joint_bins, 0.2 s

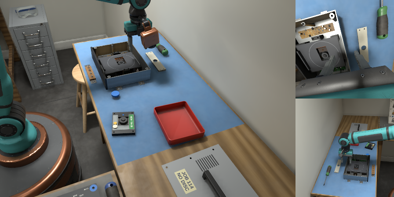R joints 12 3 102 0 75 87, 669 -134 86, 0 0 -100, 99 -16 0, 59. Camera 195 -957 633, 40 62 -67, 85 -52 3

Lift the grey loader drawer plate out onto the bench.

127 123 139 128 122 129 136
